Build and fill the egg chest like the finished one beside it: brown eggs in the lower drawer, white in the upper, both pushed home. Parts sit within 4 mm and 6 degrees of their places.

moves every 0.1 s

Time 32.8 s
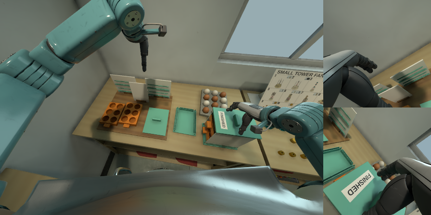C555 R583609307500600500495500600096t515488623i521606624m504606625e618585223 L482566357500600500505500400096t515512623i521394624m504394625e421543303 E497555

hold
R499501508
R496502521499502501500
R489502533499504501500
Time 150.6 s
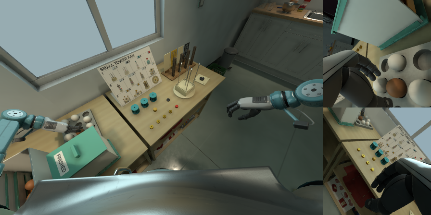C555 R584606311498600502411497546025t515527625i521567625m505567625e633523245 L372649315505593535401500515052t515487625i521420626m504420625e381582249 E497555

hold
L500501500500500500500
hold
hold
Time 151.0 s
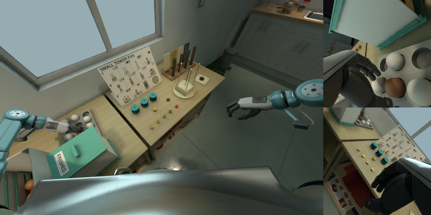C555 R584606311498600502411497546025t515527625i521567625m505567625e633523246 L372649315505593535401500515052t515487625i521420626m504420625e382582250 E497555

hold
hold
L500509500
L500517500
L501521500
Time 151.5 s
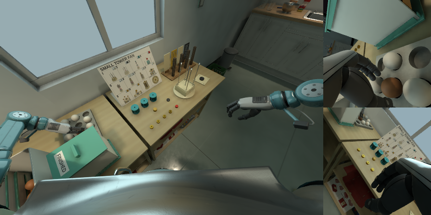C555 R584606311498600502411497546025t515527625i521567625m505567625e633523246 L372653315505593535401500515052t515487625i521420626m504420625e383583253 E497555

L500519500
L500512500
hold
hold
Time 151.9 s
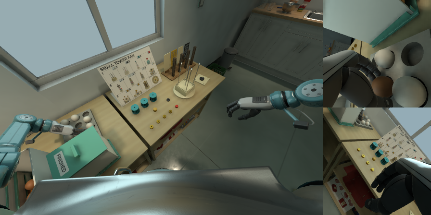C555 R584606311498600502411497546025t515527625i521567625m505567625e633523246 L372658315505593535401500515052t515487625i521420626m504420625e386583257 E497555

Lt500496500i500503500m500503500
Lt500494500i500505500m500505500
Li500505500m500505500
Lt500495500i500505500m500505500
Lt500495500i500505500m500505500
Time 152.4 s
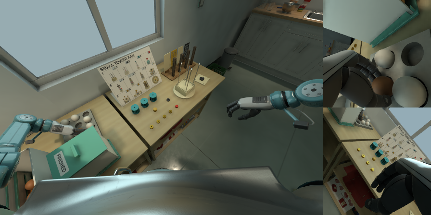C555 R584606311498600502411497546025t515527625i521567625m505567625e633523246 L372658315505593535401500515042t515482625i521425626m504425625e386583257 E497555

Li500506500m500505500
Lt500500499i500501500m500505500
Lt500499500i500502500m500501500
Lt501494499i500504499
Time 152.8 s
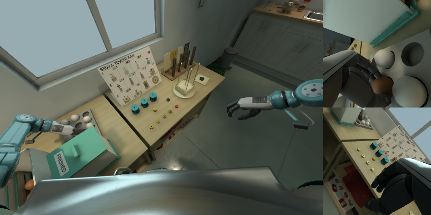C555 R584606311498600502411497546025t515527625i521567625m505567625e633523246 L372658315505593535401500515037t515481624i521428626m504430626e386583257 E497555

Lt501489498i500506498m500501499
L500499500t501487498i500507499m500503499
L500491500i500507499
L500482500
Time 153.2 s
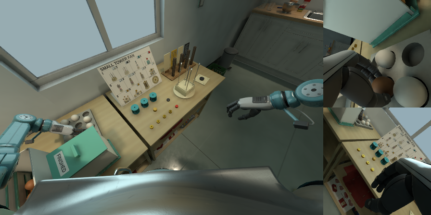C555 R584606311498600502411497546025t515527625i521567625m505567625e633523246 L372658315505593535401500515034t515478624i521428626m504429625e385583255 E497555

L500479500m500504499
L500481500
L500488500
hold
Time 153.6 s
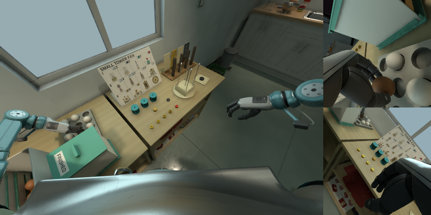C555 R584606311498600502411497546025t515527625i521567625m505567625e633523246 L372649315505593535401500515034t515478624i521428626m504429625e382582250 E497555

hold
hold
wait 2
L500501500
hold
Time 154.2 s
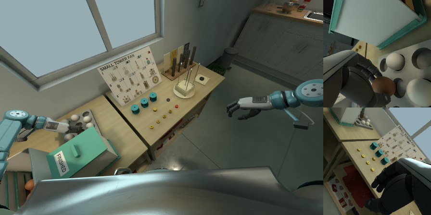C555 R584606311498600502411497546025t515527625i521567625m505567625e633523246 L372649315505593535401500515034t515478624i521428626m504429625e382582250 E497555

hold
hold
L500489497500495500500
L499478493500490500500
L498469484500486500500
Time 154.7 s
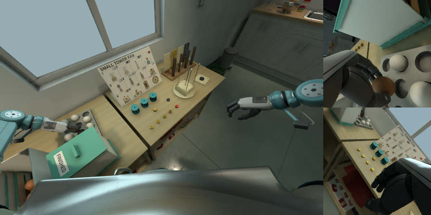C555 R584606311498600502411497546025t515527625i521567625m505567625e633523245 L372645314503593535400500508034t515478624i521428626m504429625e380582244 E497555

L499464476500482500500
L500461469500479499500e493491437
L500460464500478499500e502495437
L498462459500477499500e510497438
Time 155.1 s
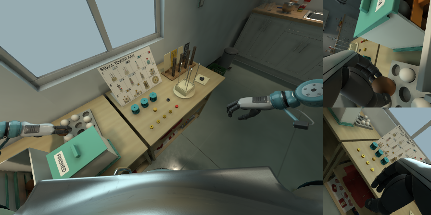C555 R584606311497600502411497546025t515527625i521567625m505567625e633523246 L371629302492593535402500479034t515478624i521428626m504429625e377578219 E497555

L498464457500477500500e517499442
L499467456500477500500
L500471457500478500500
L501476459499480500500
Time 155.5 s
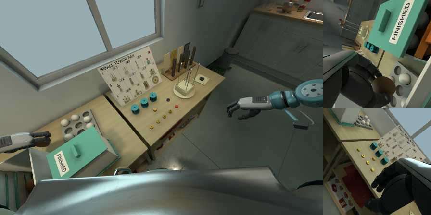C555 R584606311498600502411497546025t515527625i521567625m505567625e633523246 L370615284481593531415500448034t515478624i521428626m504429625e386579196 E497555

L502481461499482500500
L502487462500483499500
L501492463500483499500
L500499465500484500500
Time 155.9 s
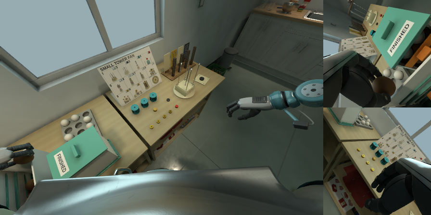C555 R584606311498600502411497546025t515527625i521567625m505567625e633523246 L371608267474593525431500427034t515478624i521428626m504429625e399580181 E497555

L500506466500485500500
L501515466500485500500
L502522466499484500500e542499478
L503527466499483501500e545498481
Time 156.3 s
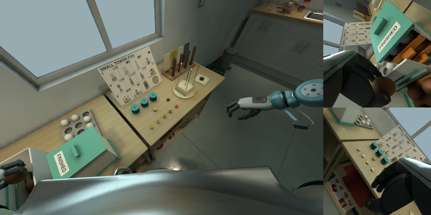C555 R584606311498600502411497546025t515527625i521567625m505567625e633523246 L371614252469593518450500413034t515478624i521428626m504429625e416580172 E497555

L505529467499483501500
L505530469500482500500
L505530470500482500500t500490498i499508498m501504498
L505531472500481500500e538496494
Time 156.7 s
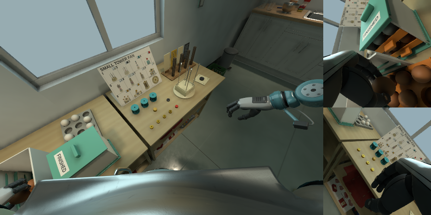C555 R584607311498600502411497546025t515527625i521567625m505567625e633523246 L372627238465593509474499403034t515478624i521428626m504429625e436582168 E497555

L505532474500481499500e528486490
L504530479500482499500e519488493
L502528486500485500500e513494497
L501526494500492500500e504499499
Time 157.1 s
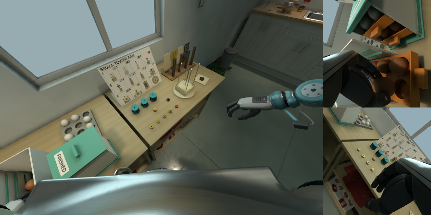C555 R584606311498600502411497546025t515527625i521567625m505567625e633523246 L374639229464593500500500400034t515479624i521429625m504430625e445578166 E497555

L501523499e494498498
L500514500e494498498
Le497498499
hold
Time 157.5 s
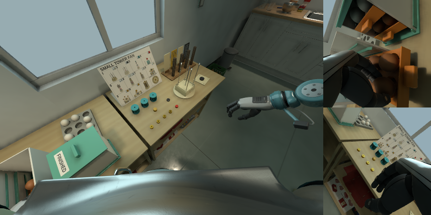C555 R584606311498600502411497546025t515527625i521567625m505567625e633523246 L374646229465593499502500400034t515479624i521429625m504430625e443578165 E497555

hold
hold
L500503501e498499499
L500506500e495498498
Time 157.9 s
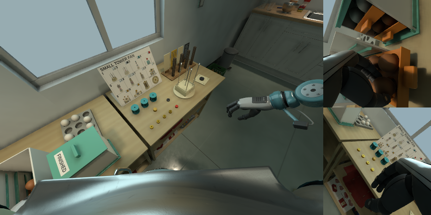C555 R584607311498600502411497546025t515527625i521567625m505567625e633523246 L374647229464593499502500400034t515479624i521429625m504430625e443577165 E497555

L500506500e494496497
L500504500t500492499i500505499m500502500e493494496
L500502500t500497500i500502500m500501500e494494496
Lt500501500i500499500m500499500e495494496
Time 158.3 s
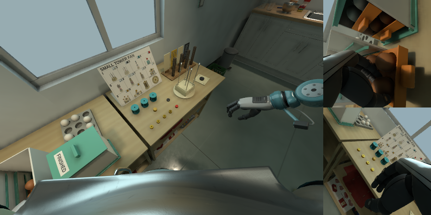C555 R584606311498600502411497546025t515527625i521567625m505567625e633523246 L374648229464593499502500400036t514480625i521429626m504429625e440575164 E497555

Lt500501500m500499500
Lt500502500i500498500m500498500
Lt500502500i500497500m500497500
Lt501503500i500497500m500497500
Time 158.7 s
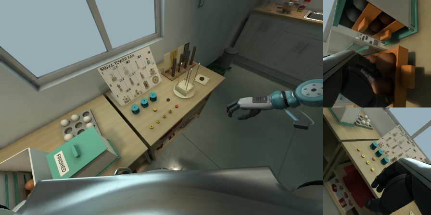C555 R584606311498600502411497546025t515527625i521567625m505567625e633523246 L374648229464593499502500400041t514482625i521426626m504426625e439574163 E497555

hold
Lt501501500m500498500
Li500499500
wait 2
L500489500
L501479500
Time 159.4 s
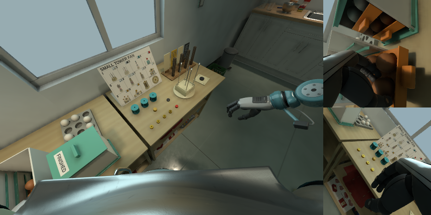C555 R584606311498600502411497546025t515527625i521567625m505567625e633523246 L374648229465594499502500400044t515483625i521424625m504424625e439574163 E497555

L502480498501502498500
L504486496502504496500e497489495
L509492492503506494500e500489495
L515498486504507492500e505492497
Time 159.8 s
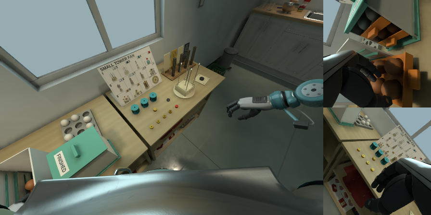C555 R584606311498600502411497546025t515527625i521567625m505567625e633523246 L376640227469595503497502400044t515483625i521424625m504424625e439568160 E497555

L520506480504509490500e508497499
L522514476504510490500e507500500
L522520474505511489500e501501500
L521523473504511489500
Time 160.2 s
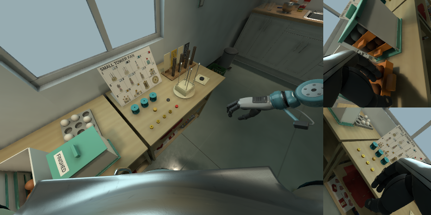C555 R584606311498600502411497546025t515527625i521567625m505567625e633523246 L386645218485598512484510402044t515483625i521424625m504424625e441567160 E497555

L516524478504510490500
L511522484503509491500
L505517491502508492500
L501511496501507493500
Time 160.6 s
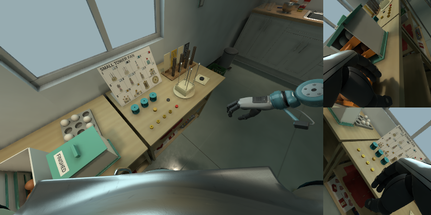C555 R584606311498600502411497546025t515527625i521567625m505567625e633523246 L391654211500598519472518406044t515483625i521424625m504424625e436572162 E497555

L497506501501505495500
L495503505501503497500
L494502507
L494501506
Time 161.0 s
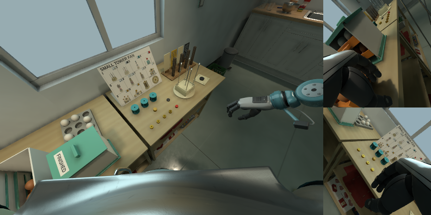C555 R584606311498600502411497546025t515527625i521567625m505567625e633523246 L390656212506598520468521407044t515483625i521424625m504424625e431574164 E497555

L494500505
L495500506
L494500507
L493500508
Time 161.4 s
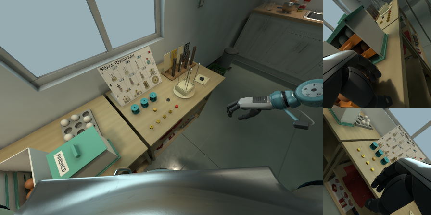C555 R584606311498600502411497546025t515527625i521567625m505567625e633523246 L388656215506598520468521407044t515483625i521424625m504424625e429575164 E497555

L492500509m499499501
L492500509
L492500509
L491500510m500499500
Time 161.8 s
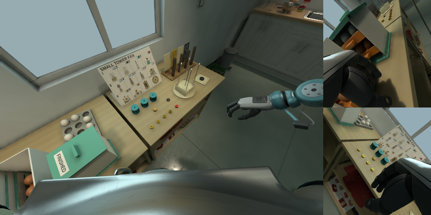C555 R584606311498600502411497546025t515527625i521567625m505567625e633523246 L385656218506598520468521407044t515483625i521424625m504424626e425576166 E497555

L492500510
L493500508
L494500506
L495500505
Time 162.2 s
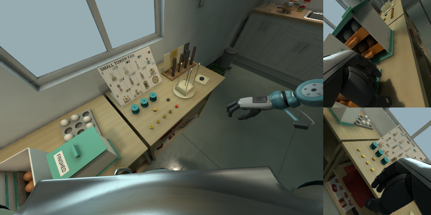C555 R584606311498600502411497546025t515527625i521567625m505567625e633523246 L382656221506598520468521407045t515483625i521424625m504424626e422577167 E497555

L497500503
hold
hold
L499500502m499498500
L498500503500500499500
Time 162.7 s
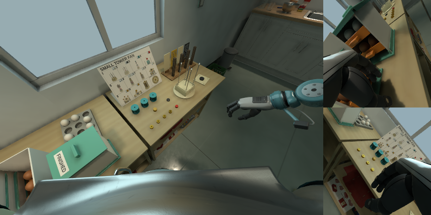C555 R584606311498600502411497546025t515527625i521567625m505567625e633523246 L381656222506598520468521407044t515483625i521424625m504424625e422578168 E497555

L498500503m499498500
hold
L499500501
hold
hold
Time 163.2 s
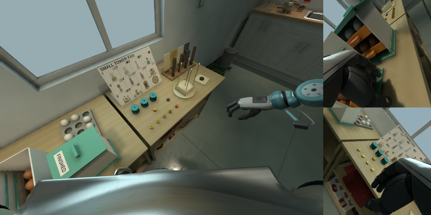C555 R584606311498600502411497546025t515527625i521567625m505567625e633523246 L380656223507598520468521408045t515483625i521424625m504424625e421578168 E497555

L505496495499499500500
L510491490499498500500m500498500
L510485492499495500500m501500500e514484487
L505480501498493500500e511483488
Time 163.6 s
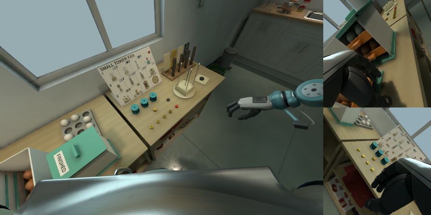C555 R584606311498600502411497546025t515527625i521567625m505567625e633523246 L383651221506598519473519406045t515483625i521424625m504423625e425574165 E497555

L496473516497491500500m500501500e505485491
L489466529496489501500e503495497
L483464537496488501500e501508504
L481464540497488500500e495516510
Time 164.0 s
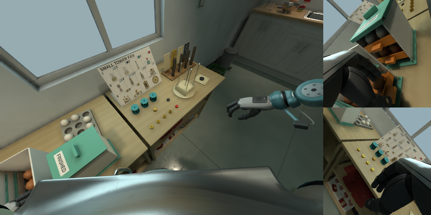C555 R584606311498600502411497546025t515527625i521567625m505567625e633523246 L378637233502599513488514402045t515483625i521424625m504423625e426572163 E497555

L479465540498489500500e483511510
L478466541498489500500e475509512
L478467542497489500500e474518520
L478467542497488500500e472521525
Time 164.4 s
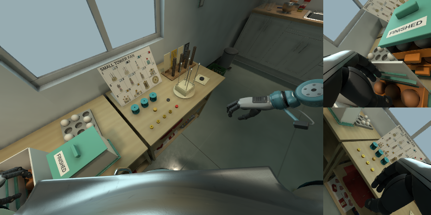C555 R584606311498600502411497546025t515527625i521567625m505567625e633523246 L369622251500600509504509401045t515483625i521424625m504423625e417578169 E497555

L480468543497488500500e464511525
L482470545497488499500
L485472548497488499500
L487473549497488500500
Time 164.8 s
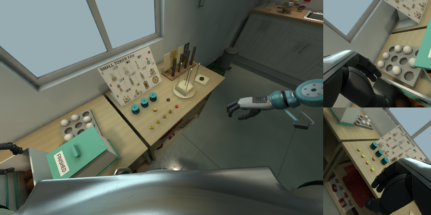C555 R584606311498600502411497546025t515527625i521567625m505567625e633523246 L362610270500600504521504402045t515483625i521424625m504423625e400580181 E497555

L489474550497488500500
L491475548498488499500
L493480540498490499500
L495485529499493500500
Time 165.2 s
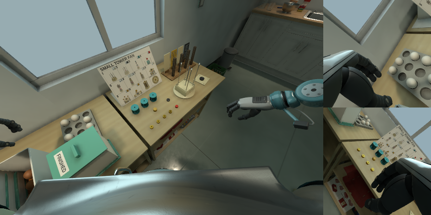C555 R584606311498600502411497546025t515527625i521567625m505567625e633523246 L358600288500600500536500407045t515483625i521424625m504423625e382575197 E497555

L497492515500496500500
hold
hold
hold
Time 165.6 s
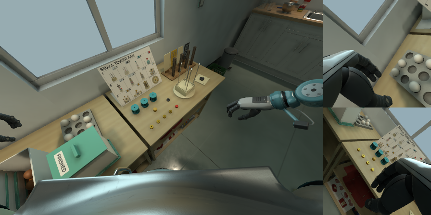C555 R584606311498600502411497546025t515527625i521567625m505567625e633523246 L357599291500600500538500408045t515483625i521424625m504423625e379574201 E497555

L500500500
B498502502
B491507507
B482514515
L498500497500500500500 B474521523
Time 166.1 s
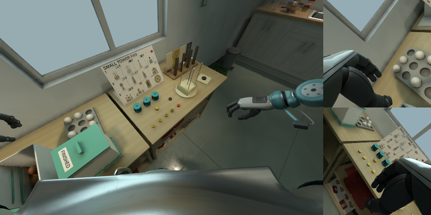C555 R584607311497600502411497546025t515527625i521567625m505567625e633523245 L357599290500600500538500408045t515483625i521424625m504423625e379574200 E497555

B466527529
B459532534
B454535539
B451537542
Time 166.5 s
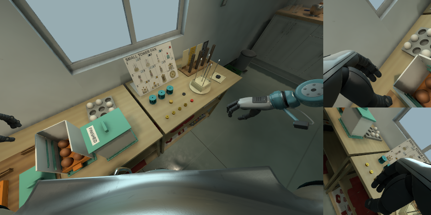C555 R584606311497600502411497546025t515527625i521567625m505567625e631523245 L357599290500600500538500407045t515483625i521424625m504423625e378574196 E497555

B450538543
B450538542
B452536540
B457533537
